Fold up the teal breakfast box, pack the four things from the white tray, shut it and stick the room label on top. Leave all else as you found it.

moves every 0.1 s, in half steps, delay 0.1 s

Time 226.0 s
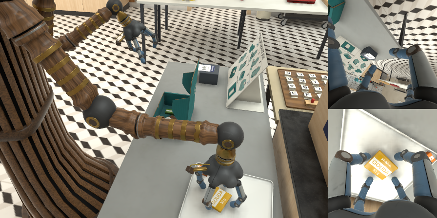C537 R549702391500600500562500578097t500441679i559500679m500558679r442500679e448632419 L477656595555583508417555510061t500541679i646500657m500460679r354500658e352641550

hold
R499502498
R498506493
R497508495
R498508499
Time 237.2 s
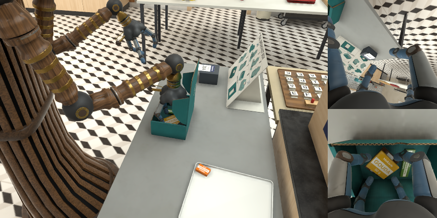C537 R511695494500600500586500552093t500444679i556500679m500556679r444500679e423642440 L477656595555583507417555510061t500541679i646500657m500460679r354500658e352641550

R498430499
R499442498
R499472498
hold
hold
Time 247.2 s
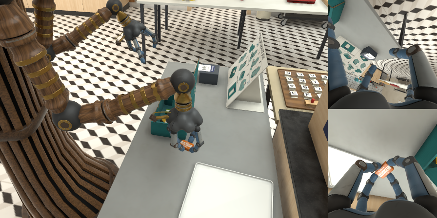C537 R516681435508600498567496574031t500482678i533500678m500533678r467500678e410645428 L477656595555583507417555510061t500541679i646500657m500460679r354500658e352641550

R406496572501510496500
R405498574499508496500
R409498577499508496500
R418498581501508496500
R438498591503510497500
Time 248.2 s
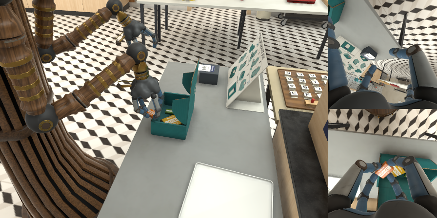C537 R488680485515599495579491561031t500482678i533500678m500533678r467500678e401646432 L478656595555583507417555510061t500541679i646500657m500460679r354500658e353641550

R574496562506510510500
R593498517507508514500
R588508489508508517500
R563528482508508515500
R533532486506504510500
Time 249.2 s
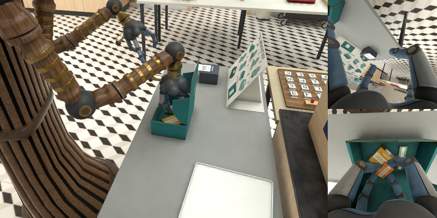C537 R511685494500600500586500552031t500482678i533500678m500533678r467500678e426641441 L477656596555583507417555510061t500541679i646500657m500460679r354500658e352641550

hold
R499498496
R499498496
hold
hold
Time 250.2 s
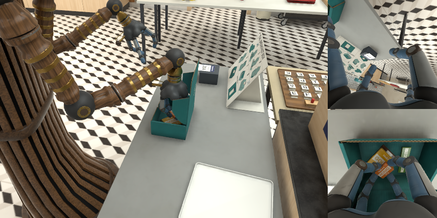C537 R512694494499600500586501552031t500482678i533500678m500533678r467500678e424641440 L477656595555583507417555510061t500541679i646500657m500460679r354500658e352641550

R497524497
R497512497
Rt500505497i488502496m500486494r512502495
hold
hold
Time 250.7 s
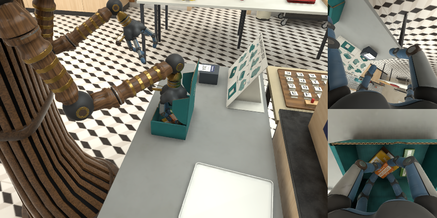C537 R511697494500600500586500552031t500482678i533500678m500533678r467500678e423642440 L477656595555583507417555510061t500541679i646500657m500460679r354500658e352641550

hold
hold
hold
R498498499
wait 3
Rt500503499i494501498m500493497r506501498
Rt500500499i499500500m500499500r501500500
Rt500499500i501500500m500501500r499500500
Rt500498500i502500500m500502500r498500500
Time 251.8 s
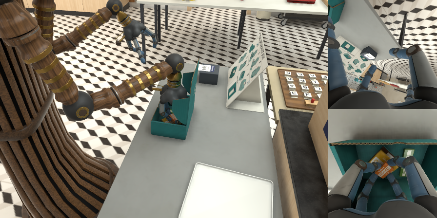C537 R511697494500600500586500552033t500481678i534500679m500534679r466499678e423642440 L477656595555583507417555510061t500541679i646500657m500460679r354500658e352641550

Rt500498500i502500500r498500500
Rt500497500i503500500m500502500r497500500
Rt500487500i508500500m500508500r492500500
Rt500482501i509500500m500509500r491501500
Ri506500500m500506500r494501500
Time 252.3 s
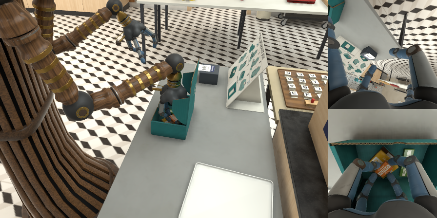C537 R511697494500600500586500552047t500473678i540500679m500539678r460499678e423641440 L477656595555583507417555510061t500541679i646500657m500460679r354500658e352641550

Ri501500500m500502500r499500500
Ri498500500m500498500r502500500
Rt500499500i496500500m500497500r504500500
R499496498
R499490498
R498482499
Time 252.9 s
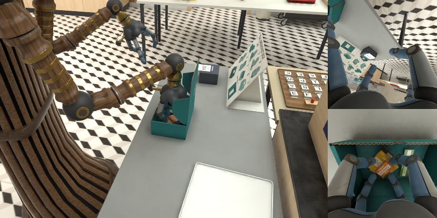C537 R511697494500600500586500552060t500461679i541500679m500540678r460500678e424641440 L477656595555583507417555510061t500541679i646500657m500460679r354500658e352641550

R498472499i499500500
R499462498
R497452497
R489438503496500491500
R475420514493500473500
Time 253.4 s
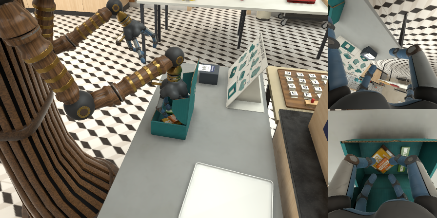C537 R511687494501600500586499552060t500461679i540500679m500540678r460500678e424641440 L477656595555583507417555510061t500541679i646500657m500460679r354500658e352641550

R469408514492500462500
R476400506489500458500
R486400498489500458500
R495402495490500460500
R502412492490500462500
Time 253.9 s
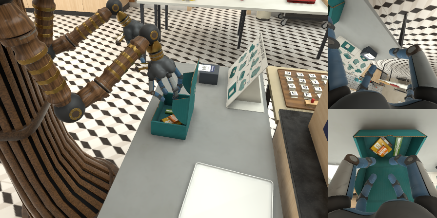C537 R507660496536593492580473553060t500461679i539500679m500540678r460500678e413644439 L477656596555583507417555510061t500541679i646500657m500460679r354500658e352641550

R505426491490500468500
R502448494493500479500
hold
R498494499499500496500
hold
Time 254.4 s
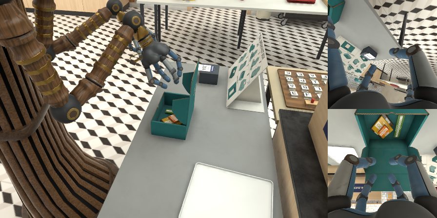C537 R509646494554583487574461555060t500461679i539500679m500540678r460500678e412644439 L477656595555583507417555510061t500541679i646500657m500460679r354500658e352641550

R499500498
R499500498
R499494498 L499494498
R499480498e501482502 L499480498e502484501
R499464498e501464502 L498464499e500466500
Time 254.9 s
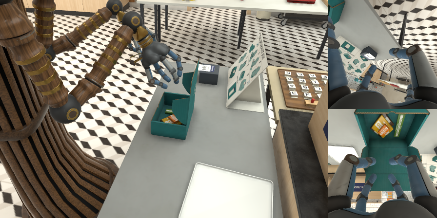C537 R509645494554583487574460555060t500461679i539500679m500540678r460500678e411643439 L477656595555583507417555510061t500541679i646500657m500460679r354500658e353640550

R497454497e503456503 L496452499e502458501
R497450497e505458504 L497450497e506462500
R499454498e505458504 L499452498e506462500
R499462498e502460501 L501462498e502460501
R499476498e495464496 L499476498e494462500
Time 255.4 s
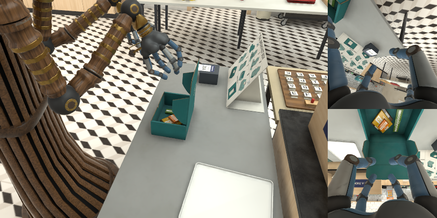C537 R509633494554583487574460555060t500461679i539500679m500540678r460500678e412631440 L477643596555583507417555510061t500541679i646500657m500460679r354500658e353628550

hold
L497496497
hold
hold
hold
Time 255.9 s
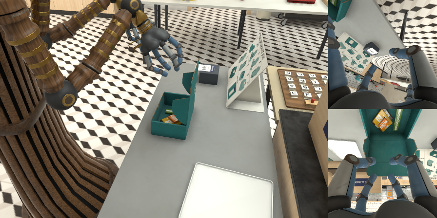C537 R509631494554583487574460555060t500461679i539500679m500540678r460500678e411629439 L477641595555583507417555510061t500541679i646500657m500460679r354500658e352626550

B498502499
B490507497
B478516495
B467525492
B460531489
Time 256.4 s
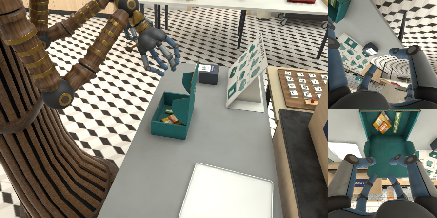C537 R501631497554583487575460554060t500461679i539500679m500540678r460500678e401629445 L471641599555583507417554511061t500541679i646500657m500460679r354500658e344626556

B457533488
B458532489
B464527491
B474520493
L506498491 B486511496
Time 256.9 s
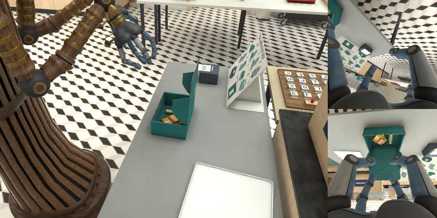C537 R478630509554583484576460551060t500461679i539500679m500540678r460500678e379629459 L452641612556583504418555514061t500541679i646500657m500460679r354500658e326626573

hold
hold
hold
hold
hold
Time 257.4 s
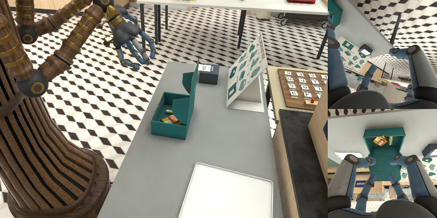C537 R479631508553583484577461551060t500461679i539500679m500540678r460500678e378629459 L453641611556583504417554515061t500541679i646500657m500460679r354500658e326626573

hold
hold
hold
hold
hold
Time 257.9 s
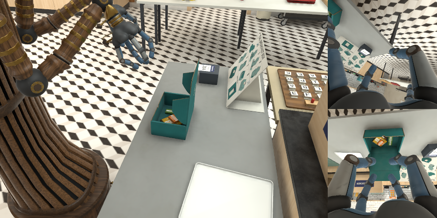C537 R478631509554583484576460551060t500461679i539500679m500540678r460500678e378629459 L453641612556583504418555514061t500541679i646500657m500460679r354500658e325626573

R510492494t500505500i496500500m500496500r504500500
R523486490500498500500
R535482487501498502500i496500500r504500500
R539480486501498502500t500505500i495500500m500496500r504500500
R543476485501498502500t500505500m500496500r504500500
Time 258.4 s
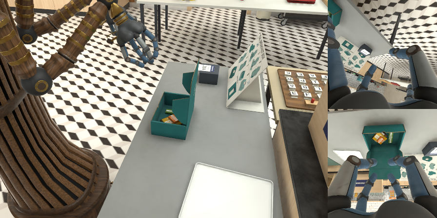C537 R486627507553584485576461552050t500466679i535500679m500536678r464500679e384628461 L453641612556583504418555514061t500541679i646500657m500460679r354500658e325626573

R548476482501498502500i495500500m500496500r504500500
R551476481501496502500t500505500i495500500m500496500r504500500
R549478480501496504500t500505500i495500500m500496500r504500500
R551480479501498504500t500505500i495500500m500496500r504500500
R553482481501498502500t500505500i495500500m500496500r504500500
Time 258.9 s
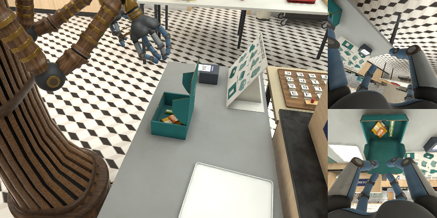C537 R500622502550586487577464553037t500474679i528500679m500530679r470500679e397624463 L453641612556583504418555514061t500541679i646500657m500460679r354500658e325626573

R553484481503498505500t500505500i495500500m500496500r504500500
R553486479503498505500t500505500i495500500m500496500r504500500
R553490479503498505500t500505500i495500500m500496500r505500500
R551492479502500507500t500505500i495500500m500495500r505500500
R549494478502500507500t500505500i495500500m500495500r505500500
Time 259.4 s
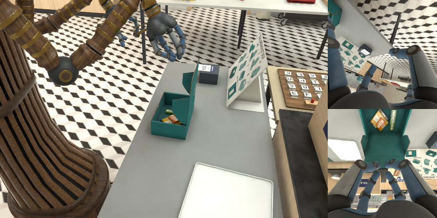C537 R516619497545589489578468553024t500482679i521500679m500525679r476500679e410618464 L453641612556583504418555514061t500541679i646500657m500460679r354500658e325626573

R547498480502498507500t500505500i494500500m500495500r505500500
R542500482503500505500t500505500i494500500m500495500r505500500
R535500485503500505500t500505500i494500500m500495500r505500500
R526500486t500505500i494500500m500495500r505500500
R522498487501500502500t500505500i494500500m500495500r505500500
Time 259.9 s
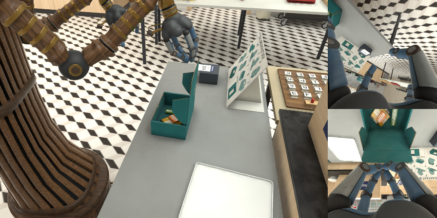C537 R527620493539591490579471553009t500489679i514500680m500518679r483500679e419612464 L453641612556583504417555514061t500541679i646500657m500460679r354500658e325626573

R510498492t500505500i493500499m500495500r506500500
R501498496i493499499m500494500r506500500
Rt500504499m500494500r507500499
Rm501493499r508500498
R501502498499500502500t500504498i493499497r506500498
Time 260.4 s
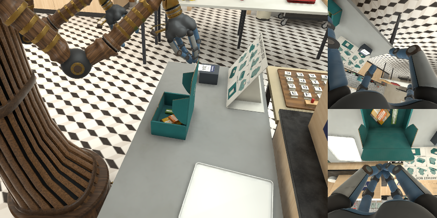C537 R529620492539592491580472553002t500491681i512501682m500513681r487500681e421611464 L453641612556583504418555514061t500541679i646500657m500460679r354500658e325626573

R512522495503500511500t500507496i490499494m500493496r508500495
R522540494505500518500t500506497i490499495m500494496r507500496
R519544493504500516500t500506497i491500495r507500496
R503536497t500506496i490500495m501493496r508500496
R477520500501500496500
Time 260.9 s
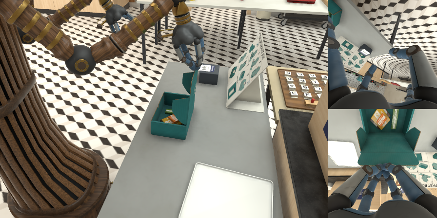C537 R533628491529596493583479552001t500492680i510503680m499512680r487501681e425608464 L453641612556583504417555514061t500541679i646500657m500460679r354500658e325626573

R455514506498500491500i493499496m501493496
R448518509497500489500t500504497
R445524510495500488500
R445534510494500484500m501493496
R445548510493500479500i495497497r507500496
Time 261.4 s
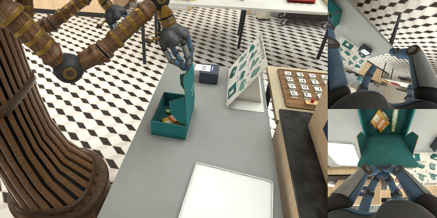C537 R520630495541591491579470553003t500491679i507505678m496514681r487501681e409618462 L452641612556583504418555514061t500541679i646500657m500460679r354500658e325626573

R446564508492500477500t500505498i495496500
R451578505494500478500
R464576505496500484500m502492496
R477570502496502491500t500505497i493498498
R490564499t500504496i494499496
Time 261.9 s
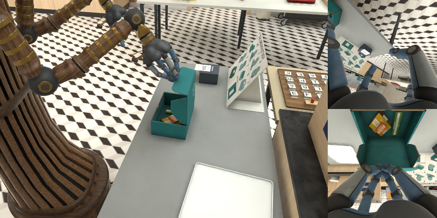C537 R510648497555582486573460555004t500490680i509503681m497514680r487502680e387628458 L453641612556583504418555514061t500541679i646500657m500460679r354500658e325626573

R499550498i495499495r507499496
R501502496t500506496i494500496
R499454496t500506497
R508424494503500505500i493500498
R519412493503500511500
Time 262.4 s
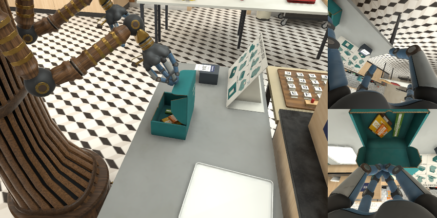C537 R511645496555583486574460555004t500490679i509503681m498513680r488500680e389627458 L453641612556583504418555514061t500541679i646500657m500460679r354500658e325626573

R518418495503500513500t500504497i495500495m500494496
R509432496503500511500
R501460498502500507500
R499484498i496500497m500494497r506501497
hold
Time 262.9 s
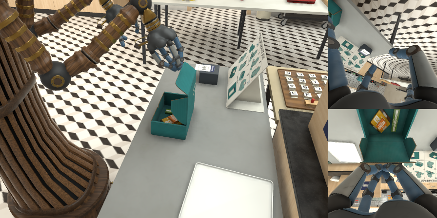C537 R513631496548587488577465554004t500490679i510503679m498513679r488500679e401623461 L453641612556583504418555514061t500541679i646500657m500460679r354500658e325626573

Rr505501497
R499500498499500502500t500503498m500495497 L501500496500502500500
R507500496502500507500t500495500i504500500m500502499r497501499 L519508482496512499500
R516498494505500514500t500479501i520500501m500516500r482501500 L540516467495524496500
R525496492505500518500t500474501i532500501m500526500r473501500 L555524457493534496500
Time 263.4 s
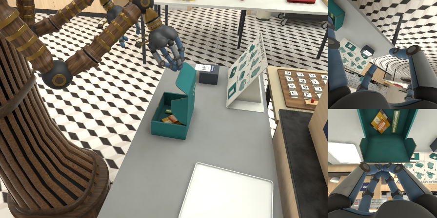C537 R515631495543590490578468553013t500484679i514503679m498516679r485501679e405621462 L457643608557582497420556521061t500541679i646500657m500460679r354500658e329627574

R527496491505500520500t500475499i527499500m501524500 L564528449489540495500
R530496489504500522500t500487499m501515500r485500500 L569528444489542495500
R530496489506500524500i505499499r494499500 L571528443489544495500
R530496488508500525500i501499500m501501500 L572530441489546495500
R528496489508500525500t500501500i499499500r500499500 L569528444489542495500
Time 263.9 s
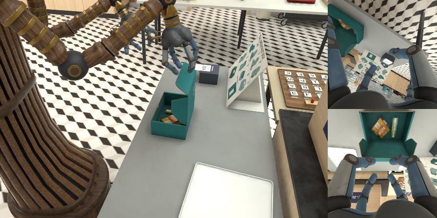C537 R523631493523597494584484552060t500460678i540502679m499539679r461501679e421611464 L477652592552578466436563545061t500541679i646500657m500460679r354500658e350631575

R519498493505500518500m501499500 L551518458491530495500
R507498496504498509500 L530510473495520496500
R503498497502498507500e515486512 L520506481497514497500
R510490492501500504500i499499500e512480541 L519506482496512499500
R512492493501502504500t500501501m500499500r501500500e506476568 L522508481498514499500
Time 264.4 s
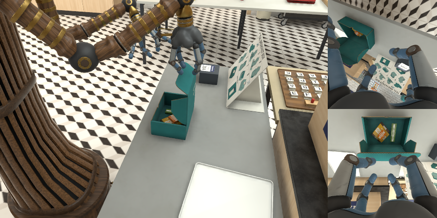C537 R527630492511599497585492552058t500461678i539501679m500539679r461500679e428605468 L487656583545574450449567553061t500541679i646500657m500460679r354500658e365631573

R504506499502500509500i499499500e499476581 L526510480499514498500
R502518501502500515500e508466577 L542518468495524496500
R505518497502500521500e528448566 L563526451490538497500
R510516494504500524500e541438548 L576530442488544497500
R512516495504500522500e544440529 L576530440491544495500
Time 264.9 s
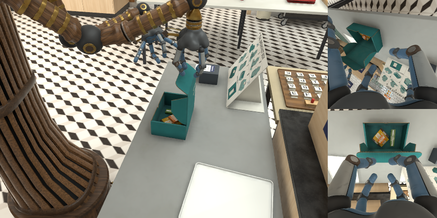C537 R529634492495600502585504552056t500462679i538500679m500538679r462500679e433594486 L501662572531568434468573560061t500541679i646500657m500460679r354500658e388628570

R509516496503500519500e543450510 L571528443491540495500
R505516495502500515500 L564524447493538496500
R501516496503500513500 L560522448493536494500
R501514496502500509500 L553520448495532496500e597446524
R499516498502500507500 L549522449497526497500e588442526
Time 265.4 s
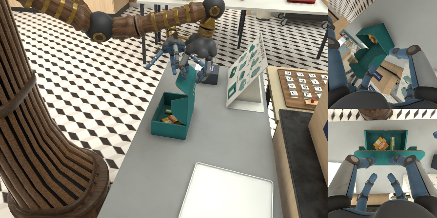C537 R531639492479598505584515553056t500462679i538500679m500538679r462500679e441585486 L519670556505560420494580560061t500541679i646500657m500460679r354500658e418615572

R492522498 L536522445497518497500
R484526500501500502500 L526520436499512498500
R477530500501500502500 L512518441
R479532501 L503512451
R485534500 L495506464
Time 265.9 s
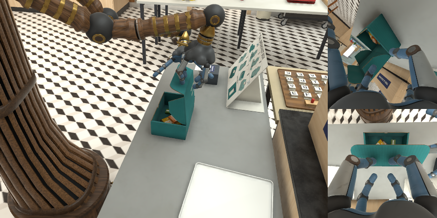C537 R528647492476597506583517553056t500462679i538500679m500538679r462500679e439587485 L525675542497558419502581558061t500541679i646500657m500460679r354500658e429608571

R492534500 L493500473
R496532499t500501499 L495500482
R497530497 L497500487
R485530500496500491500i499503501
R468528504495500482500
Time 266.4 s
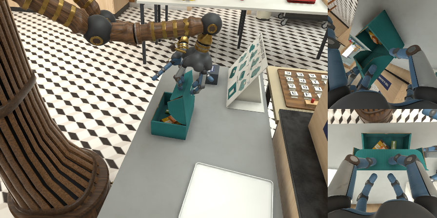C537 R526654493478597506583516553056t500462678i539498679m500538679r462500679e436591485 L525676537498559419501581559061t500541679i646500657m500460679r354500658e427609569

R450524509495500474500i498504500
R441520511492500467500
R441526511490500462500m501500500 L497496503
R444532510488502459500i498504500r501499500 L500498508
R448538509489502458500t500500501m502499500r501498500 L503496519
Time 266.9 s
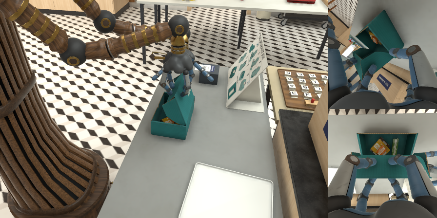C537 R513661496509600498585493552057t500463678i539499679m499539679r462502679e405615483 L525676539498559419501581559061t500541679i646500657m500460679r354500658e427609570

R454540508489500458500 L506492533
R459540507490500460500i497504499 L505488543
R465538507493500465500m502498500r501498500 L501484548
R476528504496500476500r501497500 L500486539
R489514501499500489500 L500492516
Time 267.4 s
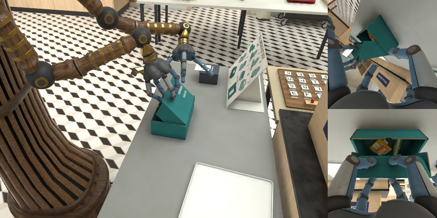C537 R504669498542590490579470554057t500462679i539500679m499539679r462501679e380628467 L526673550498559419501581559061t500541679i646500657m500460679r354500658e431606575

hold
Ri496504498
Rt500500499m503498499
Rr502497499
hold
L497496497
hold
